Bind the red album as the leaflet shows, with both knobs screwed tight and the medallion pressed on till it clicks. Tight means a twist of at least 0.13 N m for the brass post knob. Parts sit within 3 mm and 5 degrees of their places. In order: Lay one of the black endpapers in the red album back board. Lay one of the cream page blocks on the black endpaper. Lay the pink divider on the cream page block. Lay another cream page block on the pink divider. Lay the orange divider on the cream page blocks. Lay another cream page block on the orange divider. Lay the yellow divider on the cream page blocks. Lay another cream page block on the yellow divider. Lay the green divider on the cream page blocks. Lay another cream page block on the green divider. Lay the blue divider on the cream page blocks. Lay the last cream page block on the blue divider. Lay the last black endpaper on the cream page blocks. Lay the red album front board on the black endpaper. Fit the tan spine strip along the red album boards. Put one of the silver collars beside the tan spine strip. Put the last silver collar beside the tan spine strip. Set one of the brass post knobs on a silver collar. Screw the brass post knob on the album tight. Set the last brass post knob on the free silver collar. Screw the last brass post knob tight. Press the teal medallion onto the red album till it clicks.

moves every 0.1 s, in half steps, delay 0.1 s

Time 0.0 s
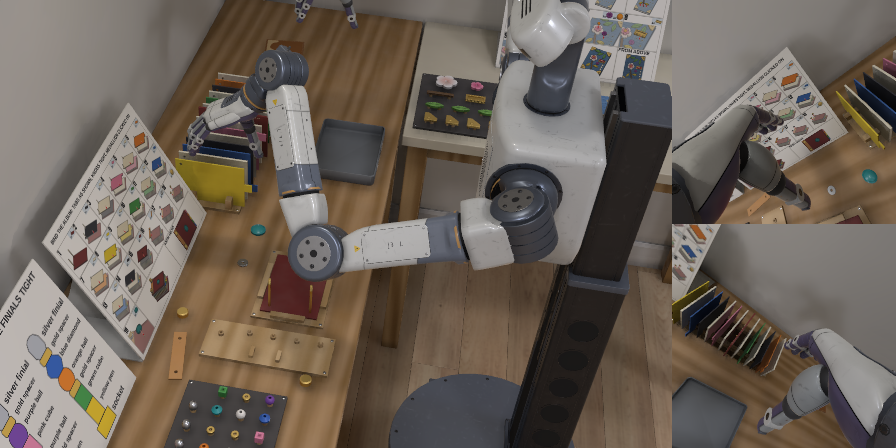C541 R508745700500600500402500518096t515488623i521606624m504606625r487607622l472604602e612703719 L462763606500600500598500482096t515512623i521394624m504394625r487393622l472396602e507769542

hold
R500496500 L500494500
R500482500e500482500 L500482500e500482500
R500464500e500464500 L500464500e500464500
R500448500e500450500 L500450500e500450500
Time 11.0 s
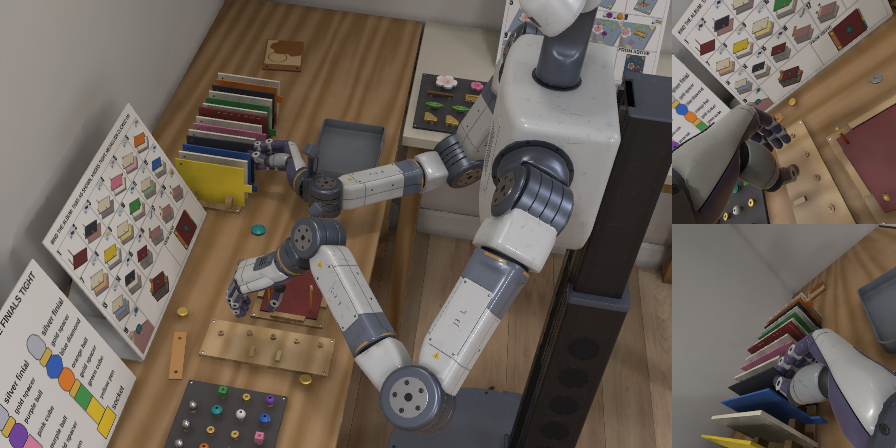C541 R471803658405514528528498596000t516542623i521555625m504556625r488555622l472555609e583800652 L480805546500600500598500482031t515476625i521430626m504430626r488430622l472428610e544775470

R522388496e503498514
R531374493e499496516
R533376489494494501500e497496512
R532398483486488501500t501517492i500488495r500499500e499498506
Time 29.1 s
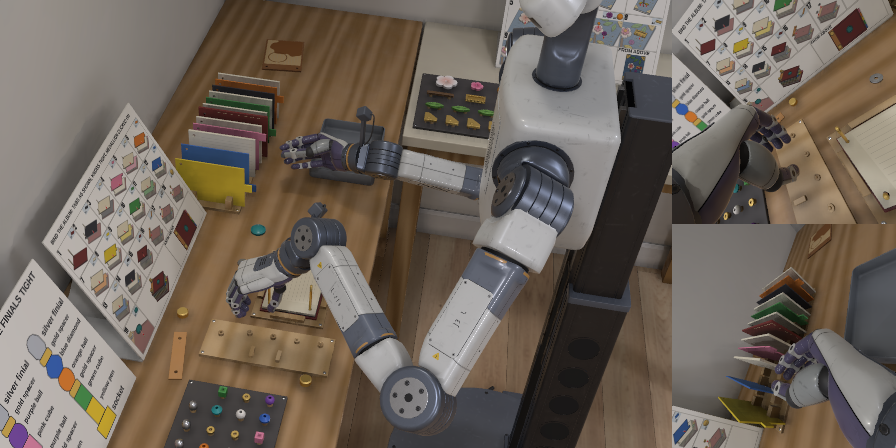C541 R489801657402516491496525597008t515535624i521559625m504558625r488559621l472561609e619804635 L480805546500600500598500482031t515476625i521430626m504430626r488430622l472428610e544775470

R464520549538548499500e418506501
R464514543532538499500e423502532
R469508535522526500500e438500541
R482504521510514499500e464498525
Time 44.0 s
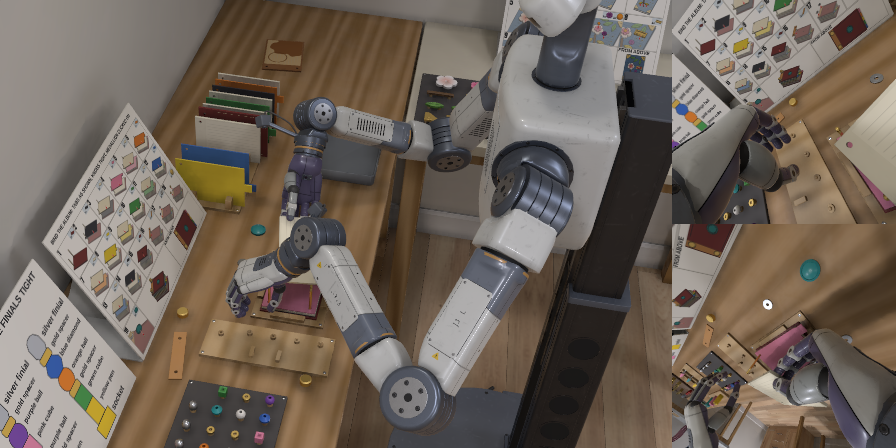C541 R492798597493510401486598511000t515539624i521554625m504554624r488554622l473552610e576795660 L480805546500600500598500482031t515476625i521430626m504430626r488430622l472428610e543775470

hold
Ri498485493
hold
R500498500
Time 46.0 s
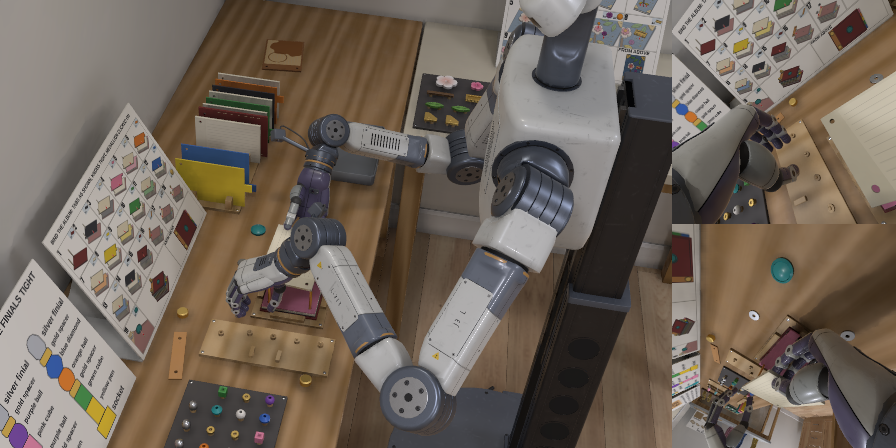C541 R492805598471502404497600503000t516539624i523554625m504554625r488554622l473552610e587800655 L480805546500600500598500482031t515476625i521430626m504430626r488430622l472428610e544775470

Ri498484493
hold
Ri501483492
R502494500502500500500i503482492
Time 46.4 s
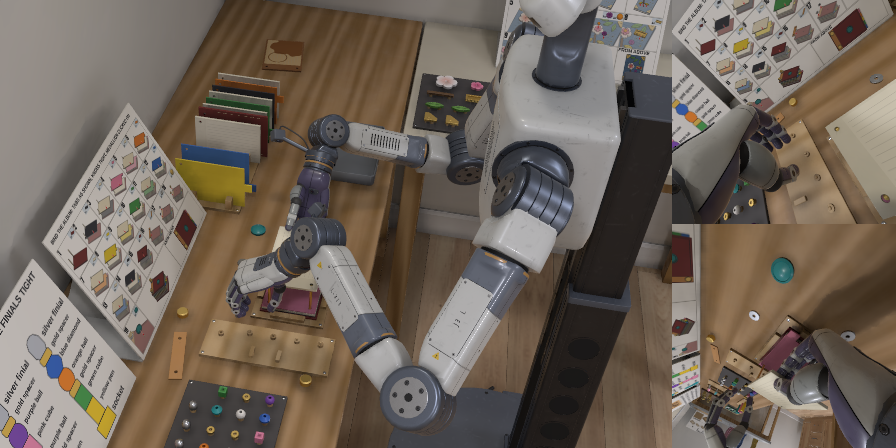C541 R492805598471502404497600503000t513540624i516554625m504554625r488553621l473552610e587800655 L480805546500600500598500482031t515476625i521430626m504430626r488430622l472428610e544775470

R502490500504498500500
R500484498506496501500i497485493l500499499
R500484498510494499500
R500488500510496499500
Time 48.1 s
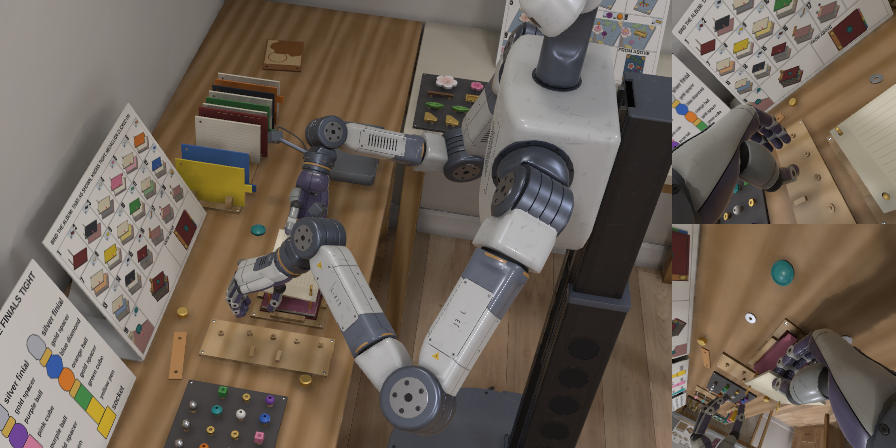C541 R492809597475508404497599510001t515539624i522554625m504555625r487554622l473551609e585799656 L480805546500600500598500482031t515476625i521430626m504430626r488430622l472428610e544775470

R498532500508494495500t501497500i502503500m500503500r500504500l500504500
R498522500517488491500t501500500i501501500m500501500r500501500l500502500
R496512500523482488500t500498500i501502500m500502500r500503500l500503500
R496508500525478484500t500497500i502502500m500503500r500503500l500502500
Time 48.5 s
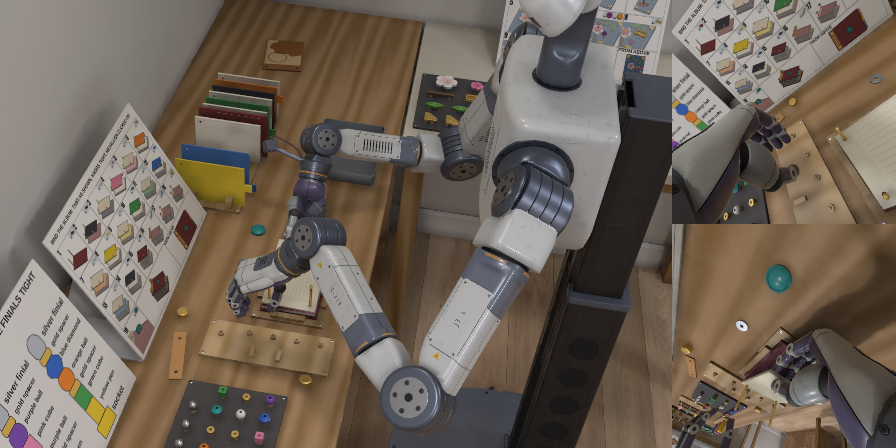C541 R492814597481516403500599517005t516537625i525556625m504557625r487557622l473554609e583798657 L480805546500600500598500482031t515476625i521430626m504430626r488430622l472428610e544775470

R496504504525480484500
R499504510521482488500i501502500
R502498526513488493500
R506488543502494498500i499500500
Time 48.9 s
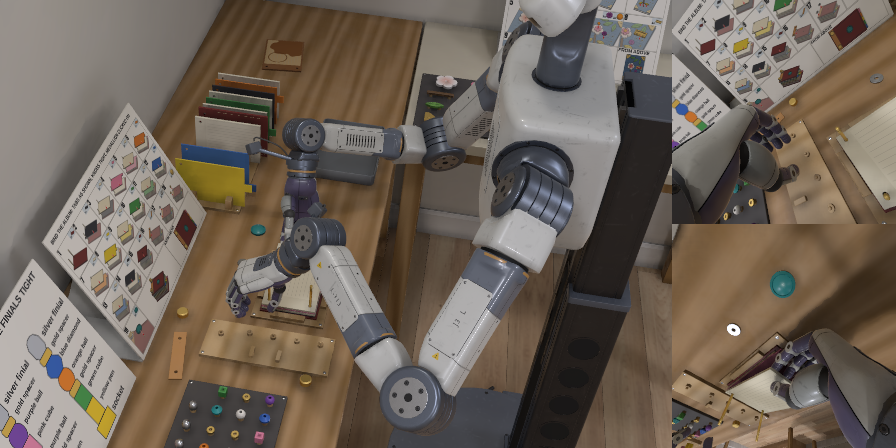C541 R492815599495532405506595532011t516534625i527559625m504560625r487560622l473555609e572794659 L480805546500600500598500482031t515476625i521430626m504430626r488430622l472428610e544775470

R507468563494500503500
R509454577487506511500i498499500l499505500
R511454585490516523500t499501500i497500500l499506500
R514464590497526538500m500499500
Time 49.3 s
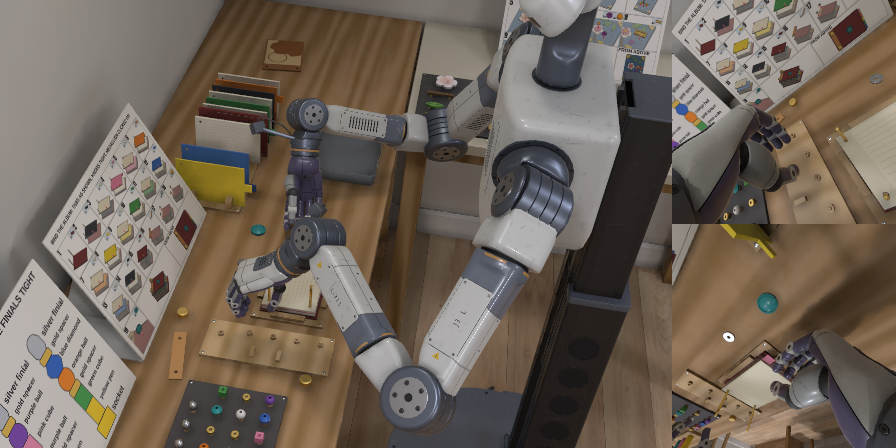C541 R494809611493528404502596528011t516534625i525558625m504560625r487560622l472558609e574792665 L480805546500600500598500482031t515476625i521430626m504430626r488430622l472428610e544775470

R516474590502534546500i497500500l500502501
R516478590504538551500t500502500r500499500
R515480588504540551500t500501500
R515480588506540551500t500502500i499500500
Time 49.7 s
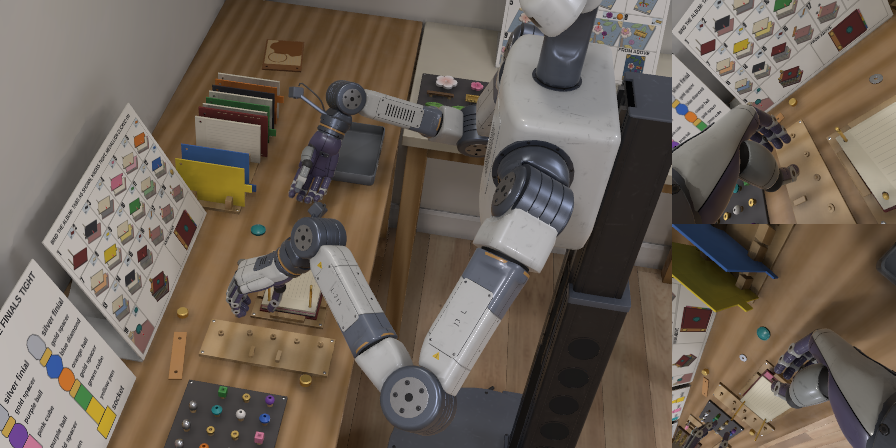C541 R496803629464522409479593531009t515535625i522559625m504559625r487560622l472561609e595794672 L480805546500600500598500482031t515476625i521430626m504430626r488430622l472428610e544775470

R514482590510540549500t499500500
R512486591514540547500
R510492595523542540500
R506496597531544531500
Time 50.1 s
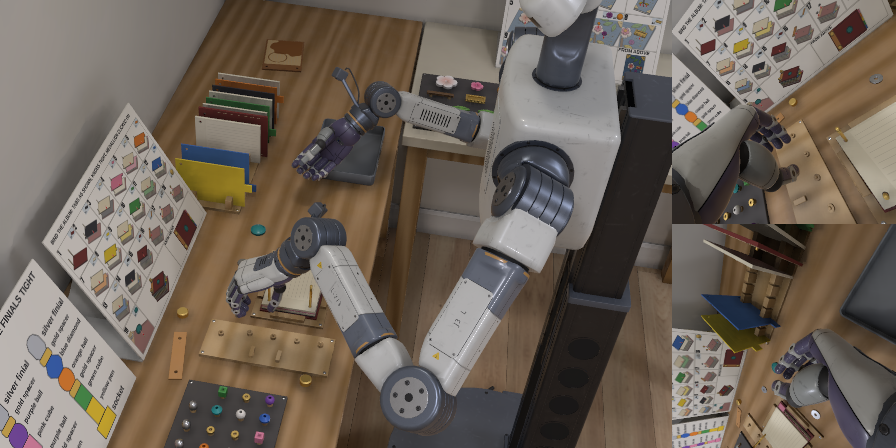C541 R497800647436512424461580546008t515536625i521559625m504559625r487559622l472561610e616795669 L480805546500600500598500482031t515476625i521430626m504430626r488430622l472428610e544775470

R501498600538546525500
R501502600538546523500
R501504600540546522500
R499504600540546520500
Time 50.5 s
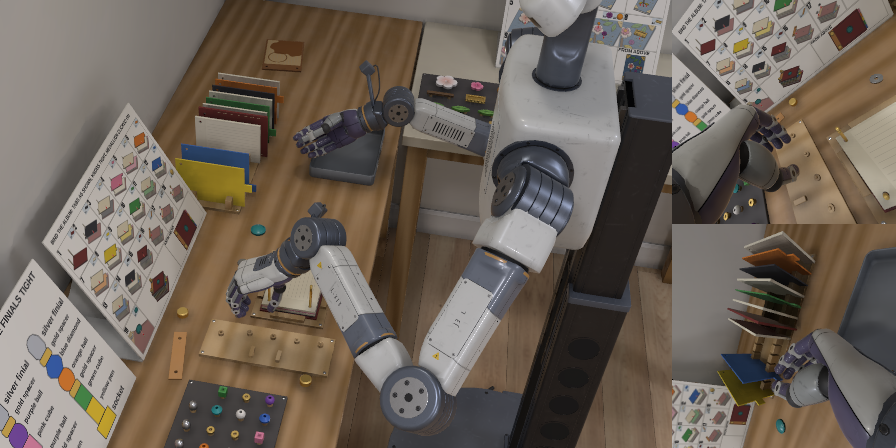C541 R497799668415515450466558574008t515536625i521559625m504559625r487559622l472561610e625798659 L480805546500600500598500482031t515476625i521430626m504430626r488430622l472428610e544775470

R493508604541548516500e473524421
R489512603539550511500e459520438
R485516605540550505500e437520440
R481518605540550501500e407522418
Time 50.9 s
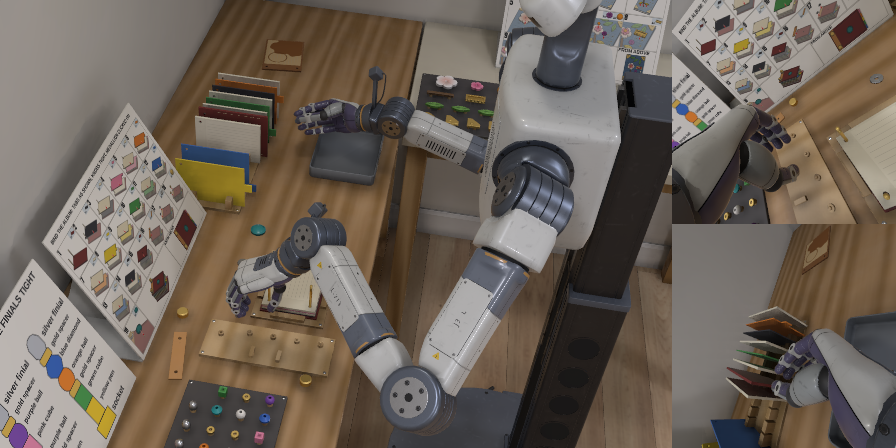C541 R496800690403515483489531594008t515536625i521559625m504559625r487559622l472561610e622802645 L480805546500600500598500482031t515476625i521430626m504430626r488430622l472428610e544775470

R475518602538550499500e380518405
R472520592536548499500e366506406
R470518568528538498500e374494425
R470516544520526498500e387486438
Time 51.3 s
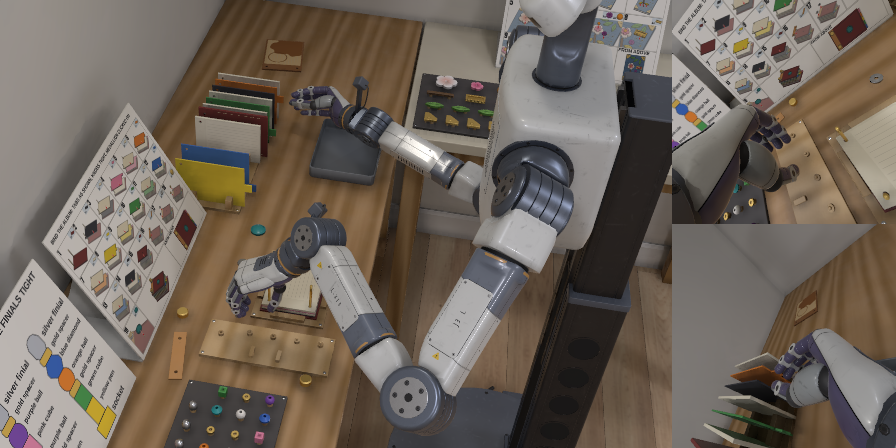C541 R492803711403515518519505598008t515536625i521559625m504559625r487559622l472561610e603805631 L480805546500600500598500482031t515476625i521430626m504430626r488430622l472428610e544775470

R476510520510514499500e425486459
Re460492478
hold
hold
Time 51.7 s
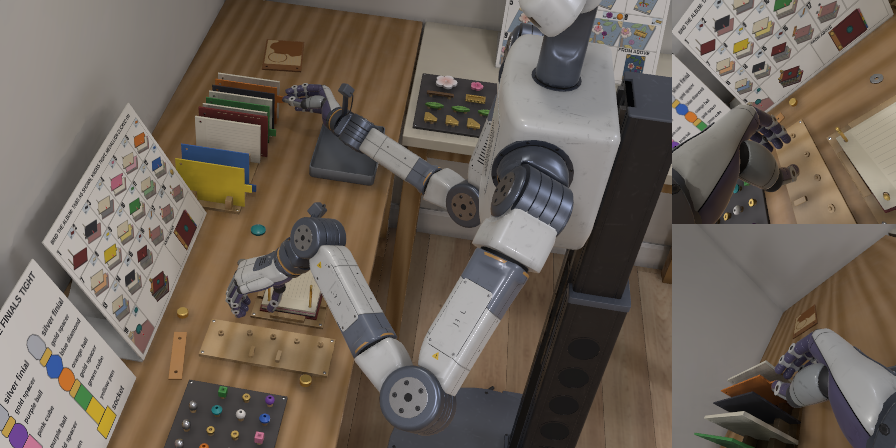C541 R489805715405514527527498596008t515536625i521559625m504559625r487559622l472561610e588803623 L480805546500600500598500482031t515476625i521430626m504430626r488430622l472428610e544775470

hold
R490500501e492498503
R482502502e485498509
R469502505e477496514
R463504507e474496520
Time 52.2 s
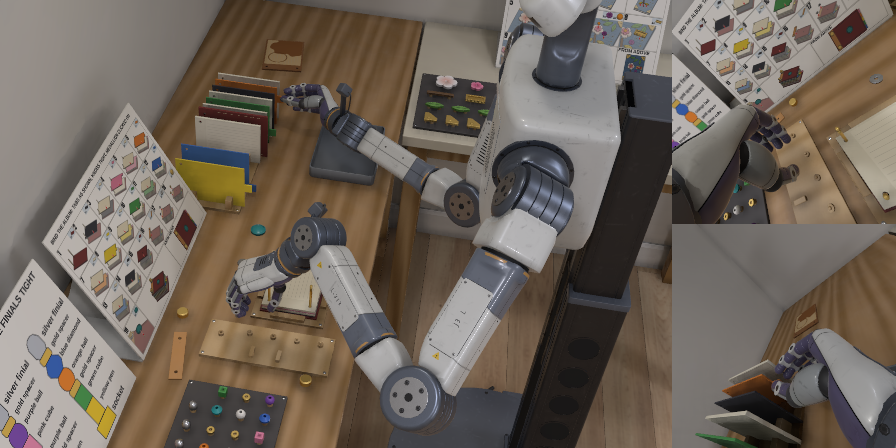C541 R487805715405514528528499596008t515536625i521559625m504559625r487559622l472561610e586803623 L480805546500600500598500482031t515476625i521430626m504430626r488430622l472428610e544775470

R465502505e478496520
R476504502t500501500r500498500l500498500e487498517
R488500501t501506498i500498499m500499499e493500509
Rt501512497i500495499m500497499r500495500l500495500e498500504
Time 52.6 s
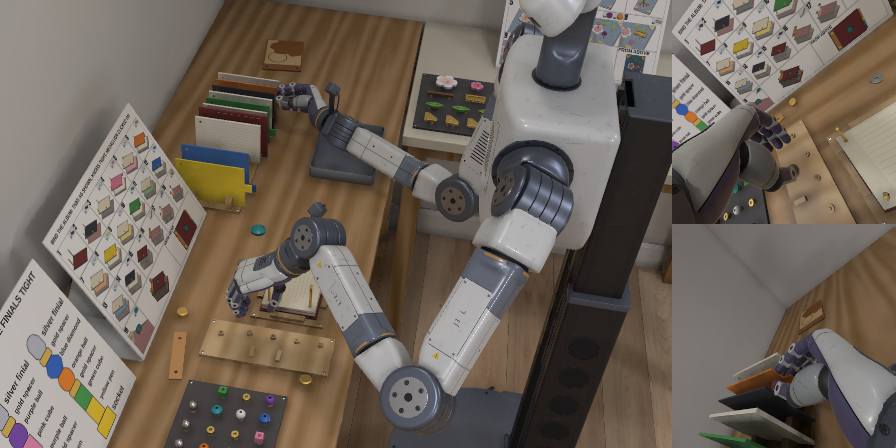C541 R481806716405514528528499596008t515536625i521559625m504559625r487559622l472561610e582802626 L480805546500600500598500482031t515476625i521430626m504430626r488430622l472428610e544775470

Rt502517493i500492497m500495498
Rt502519492i499490496m500495498
Rt502517492r501494498
Rt502516493m500495498r501494497l500499500
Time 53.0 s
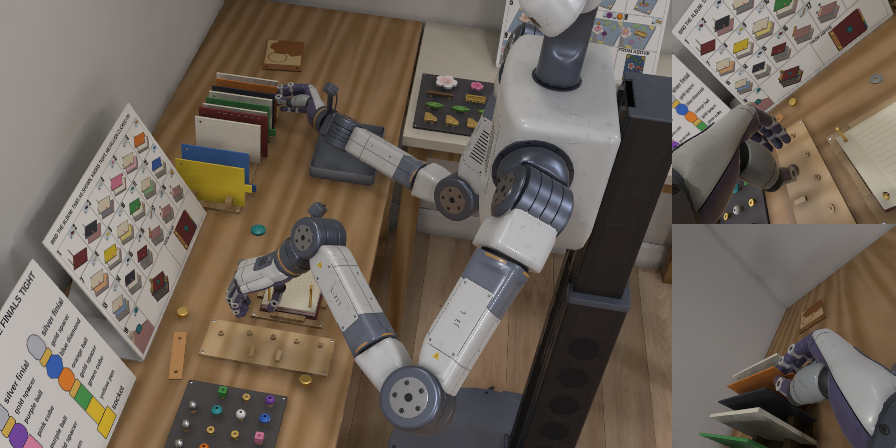C541 R481806717405514528528499596000t516543622i521556624m504556624r487556623l472556610e582802627 L480805546500600500598500482031t515476625i521430626m504430626r488430622l472428610e544775470

R500492500e507502509
R502480500e518506522
R506450501r501495498e540510552
R512420499e559510583
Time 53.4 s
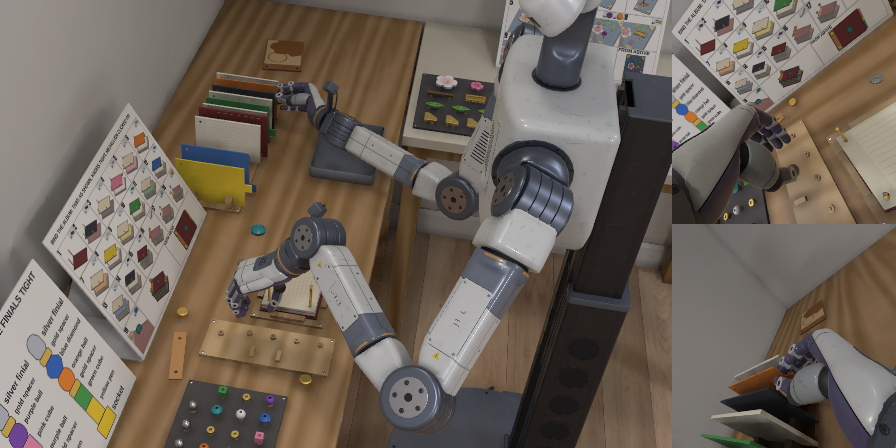C541 R481804717405514528528499596000t515543623i520556624m504556624r487555622l472555610e584803629 L480805546500600500598500482031t515476625i521430626m504430626r488430622l472428610e544775470

R522386496e570502616
R529370490i500489496m501497499r500498499e569490630
R530378478494494501500e551484605
R527400460486488503500e532486567
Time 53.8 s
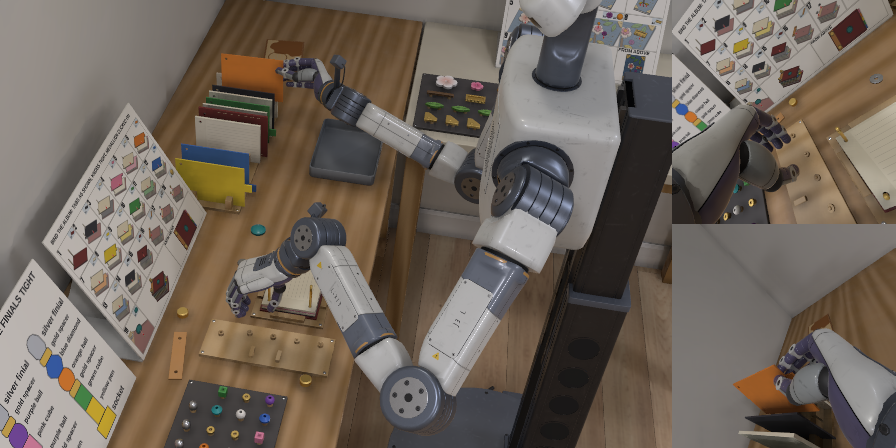C541 R485785716405514528528499596000t516543622i520557624m504555624r488552621l472555610e596803648 L480805546500600500598500482031t515476625i521430626m504430626r488430622l472428610e544775470

R520438427470478503500e528494528
R513472399457468504500e529498509
R508494384451462506500e530500499
R508502382447460506500e528502496
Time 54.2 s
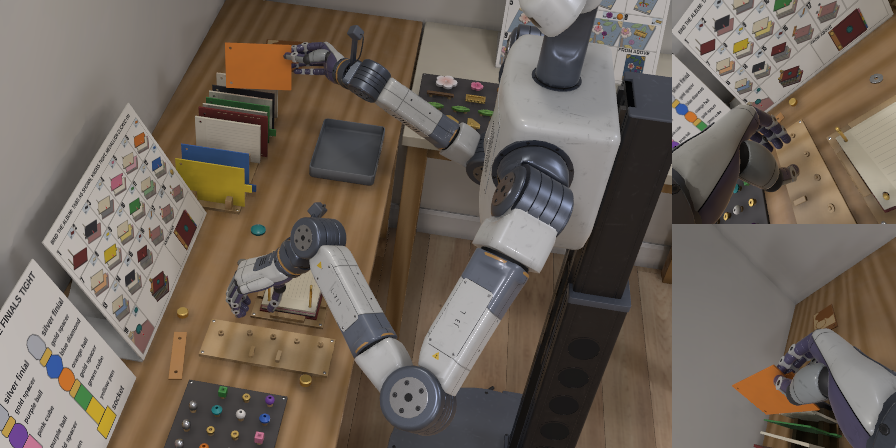C541 R489771703402516513515517597000t516543623i520557625m505555624r488553621l472555610e602801656 L480805546500600500598500482031t515476625i521430626m504430626r488430622l472428610e544775470

R506504384448460504500e522500500
R506506388448462498500e513498507
R505508394451460488500e500492522
R504512404454458480500t501516493r500499500l500499500e485490531
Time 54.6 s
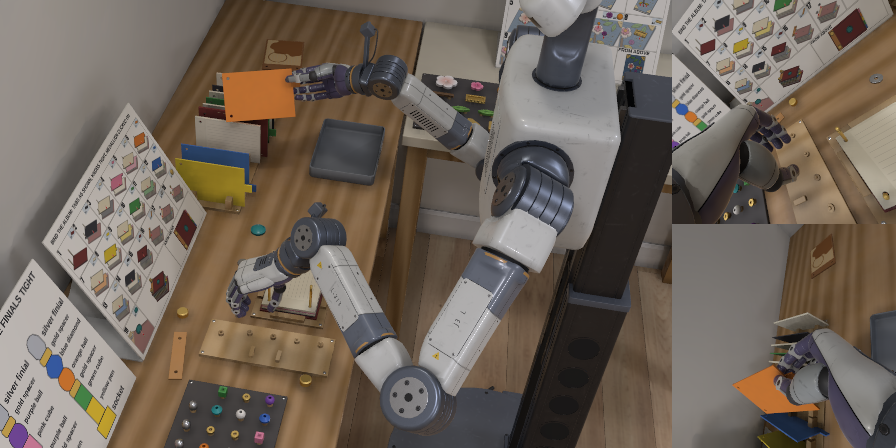C541 R490772679402513482491549587000t516543623i520557625m505555624r488553621l472555610e606802656 L480805546500600500598500482031t515476625i521430626m504430626r488430622l472428610e544775470

R502512410458456474500e473488534
R500514412458456472500e463488529
R500514410458456472500e458490520
R498516409458456472500e455494510
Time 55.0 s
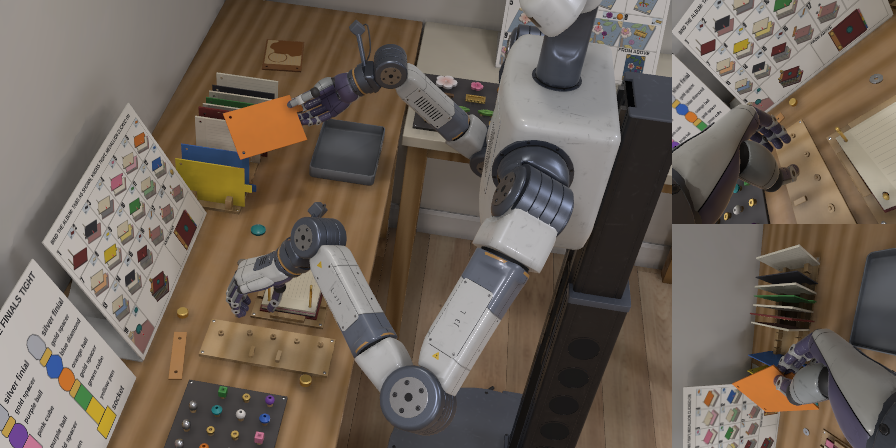C541 R491775656417518448479577560000t516543623i520556625m505555624r487553621l472554610e600799662 L480805546500600500598500482031t515476625i521430626m504430626r488430622l472428610e544775470

R498522407464458475500e456496500
R496530403470460475500e458498492
R495540399480460476500
R493546395486460477500
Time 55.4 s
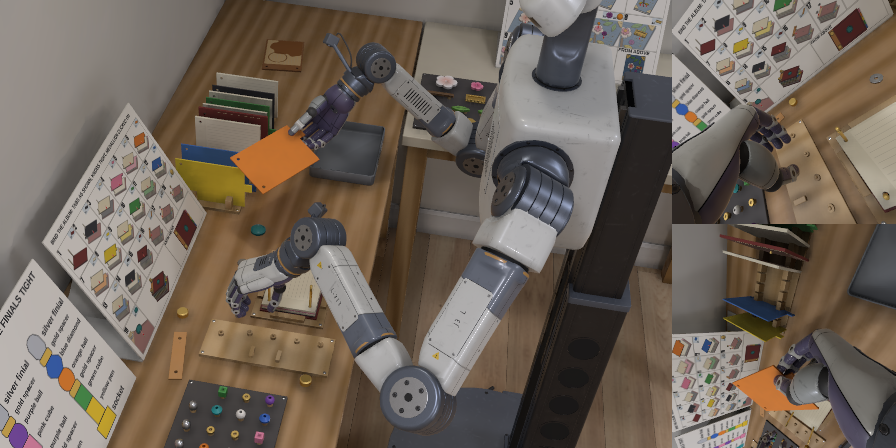C541 R492779639435516426480591537000t516543623i520556625m505555624r487553621l472554610e594799661 L480805546500600500598500482031t515476625i521430626m504430626r488430622l472428610e544775470

R493550393488460477500
R495554391490462479500
R495552391490462479500
R495550395492462479500e454494480
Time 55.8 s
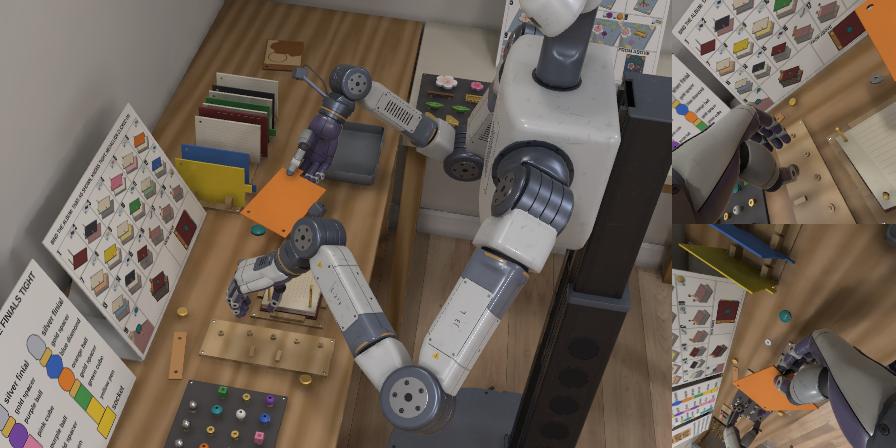C541 R492790614463516409486596523000t516543623i520556625m505555624r487553622l472554610e584799655 L480805546500600500598500482031t515476625i521430626m504430626r488430622l472428610e543775470

R496542411491468483500e456488496
R497532436495478488500e468490501
R499518468497488494500
Rt500516493i500488495
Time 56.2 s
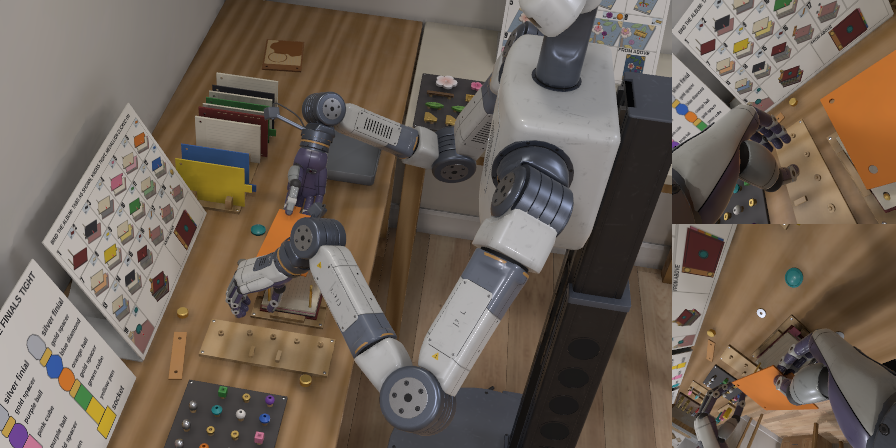C541 R492797598483515402493598516000t516543623i520556625m505555624r487553622l472554610e577798654 L480805546500600500598500482031t515476625i521430626m504430626r488430622l472428610e543775470

R500500500
hold
hold
R500506500502496500500
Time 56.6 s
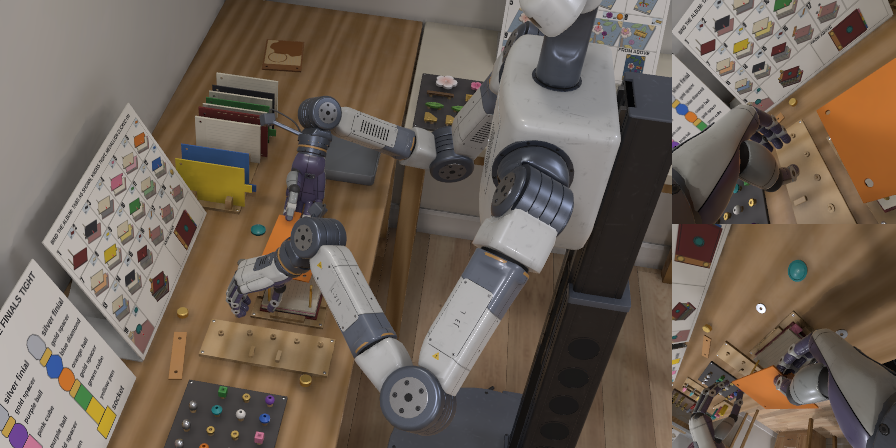C541 R492797598484514402493599515000t516543623i521556624m505555624r487553622l472554610e577798654 L480805546500600500598500482031t515476625i521430626m504430626r488430622l472428610e543775470

R500514498502492502500
R500518498504488502500
R500520498504488502500
R500518498
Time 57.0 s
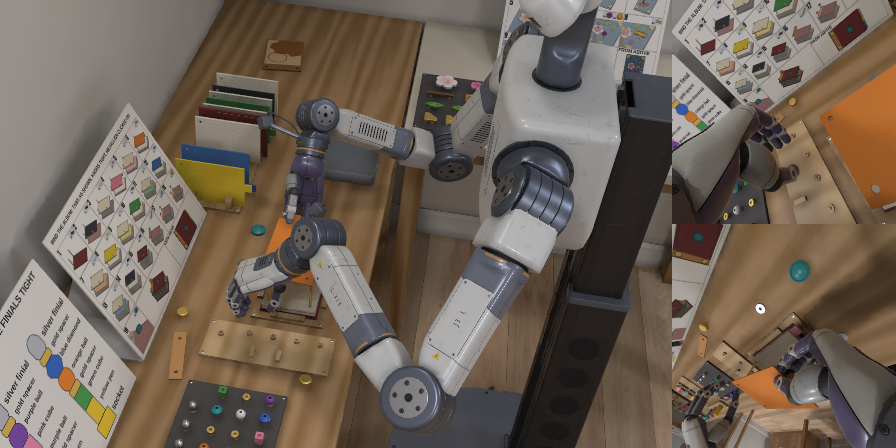C541 R492800597489515402492598516000t516543623i521556624m505555624r487553622l472554610e577797655 L480805546500600500598500482031t515476625i521430626m504430626r488430622l472428610e544775470

R500520498
R500518500
R500516500
R500510500
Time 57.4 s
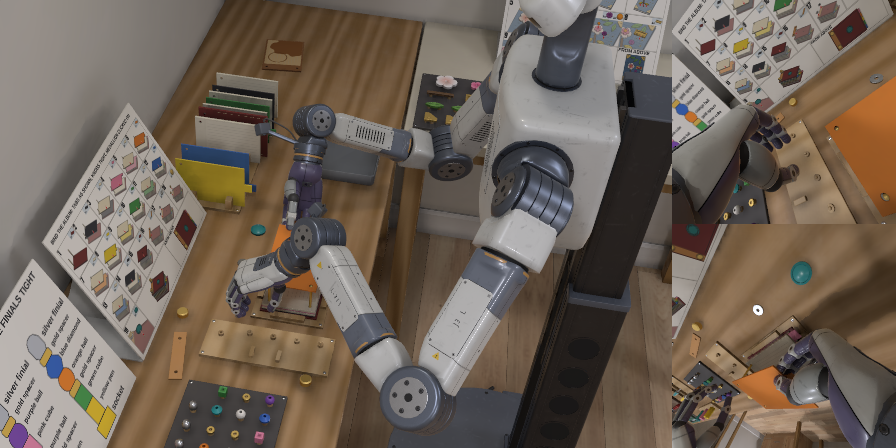C541 R493803597492517402490598517000t516543623i521556624m505555624r487553622l472554610e577797655 L480805546500600500598500482031t515476625i521430626m504430626r488430622l472428610e544775470

hold
hold
hold
R500512500
R500524500t499514494i499490496
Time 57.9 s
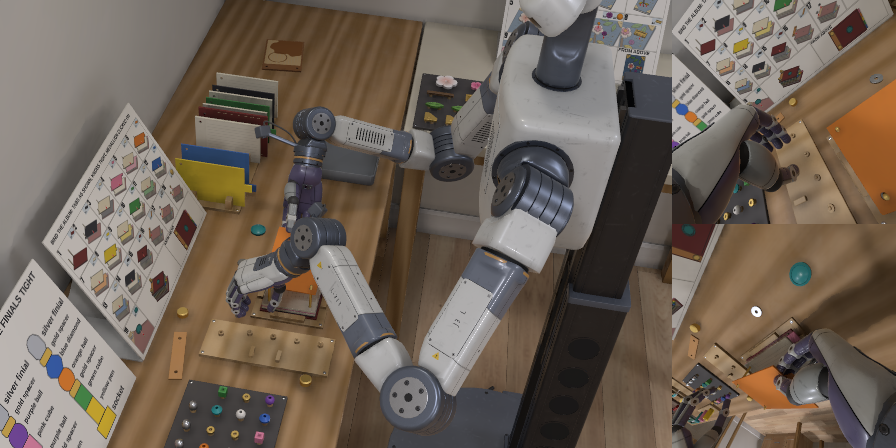C541 R493805597492517402490598517000t516543623i521556624m505555624r487553622l472554610e577797655 L480805546500600500598500482031t515476625i521430626m504430626r488430622l472428610e544775470

R500536500t499511496i499491497r500499500
R500540500502498498500t499508497i500494498m500498499
R500534500509498493500t500503499i500498499m500499500r500499500
R498522498515500485500t501500500i500501500m500501500r500501500l500501500
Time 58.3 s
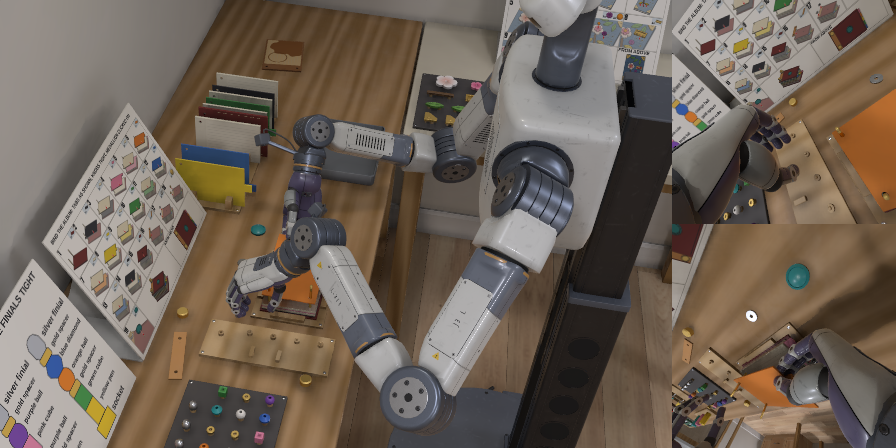C541 R493810597492517402491598518000t515542623i520556625m505555624r487554622l472554610e578798654 L480805546500600500598500482031t515476625i521430626m504430626r488430622l472428610e544775470

R498510500522500480500t500499500i500502500m500502500r500502500l500502500
R500506504522500478500
R502500520517498483500
R505494537507500491500t500500499i500499500r500500499
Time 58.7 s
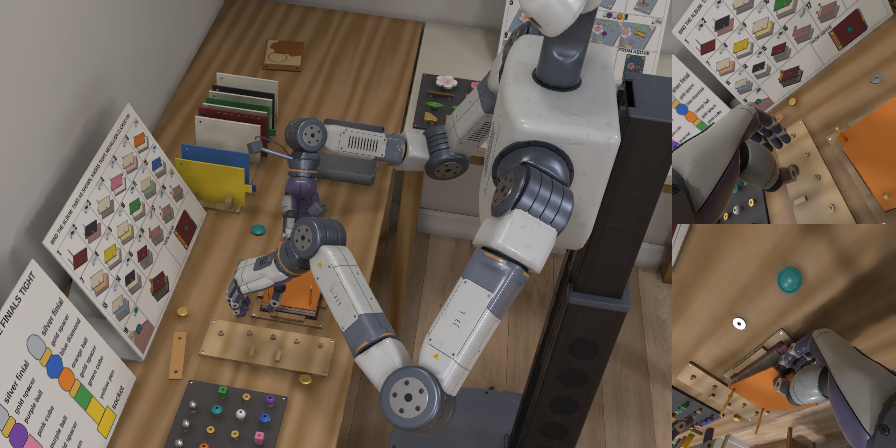C541 R493814597495529405502596529002t516540623i521558625m504557624r487556622l472556610e573796654 L480805546500600500598500482031t515476625i521430626m504430626r488430622l472428610e544775470

R507478561496502500500i500498500
R509462577489504509500
R512458589490514523500i500499500
R514464594495524536500t500497501i500501500m500501500r500504500l500506500
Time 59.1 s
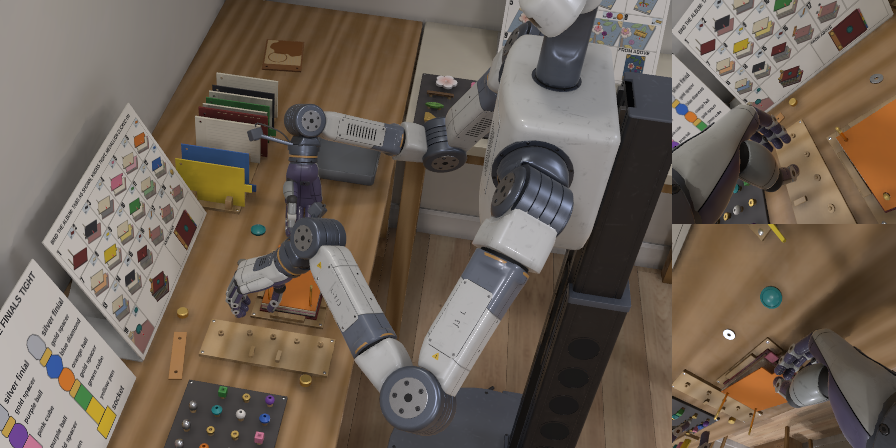C541 R494810607495530405504595529002t516541622i521557625m504558624r487556621l472556610e574795660 L480805546500600500598500482031t515476625i521430626m504430626r488430622l472428610e544775470

R516472598500534544500t499495502i500502501
R518476598504538551500m500501501
R518480598504540552500t500497501i500502501m500501501
R516480596506540553500i500501500
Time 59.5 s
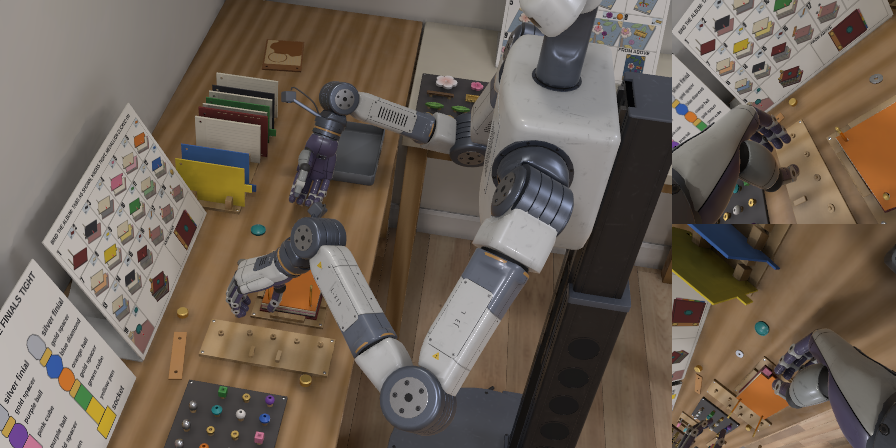C541 R495804626469524408483594530007t515536624i521558625m504559625r487559621l473562610e594797667 L480805546500600500598500482031t515476625i521430626m504430626r488430622l472428610e544775470

R514482598508540551500t500499500
R514484598512542547500t500499500
R511490603523544540500
R507496607533544531500
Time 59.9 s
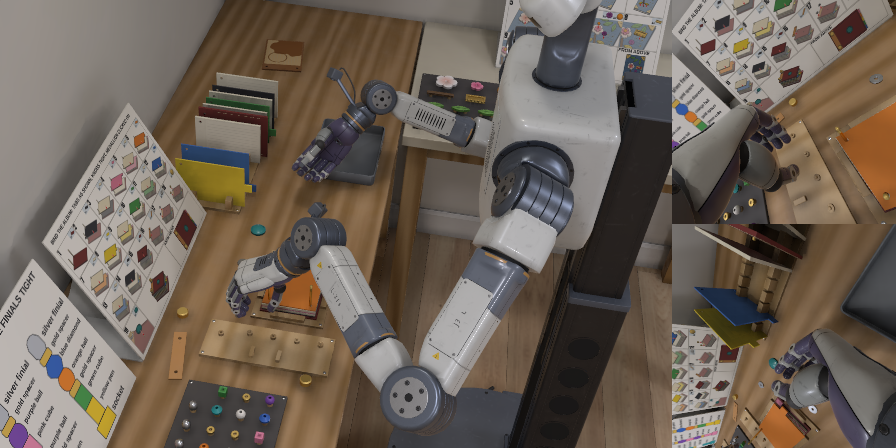C541 R497800646439513422462582542009t515535624i521559625m504559625r487560621l473562610e615798663 L480805546500600500598500482031t515476625i521430626m504430626r488430622l472428610e544775470

R505500611540546526500
R503502611540546524500
R501502610540548524500
R500506612542548522500e497514446
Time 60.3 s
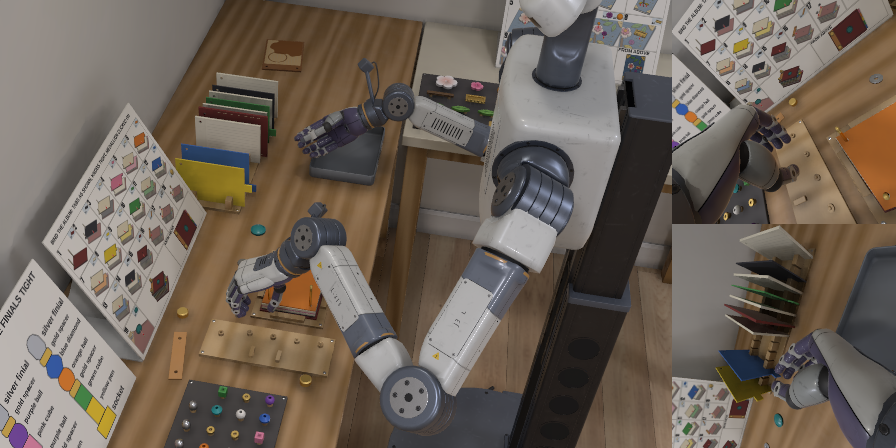C541 R498799668417515446465561571010t515535624i521559625m504559625r487560621l473562610e624799655 L480805546500600500598500482031t515476625i521430626m504430626r488430622l472428610e544775470

R496508612541548516500e483512462
R490512614541550510500e463514465
R484514615540550505500e427522438
R480518613540550501500e395524413
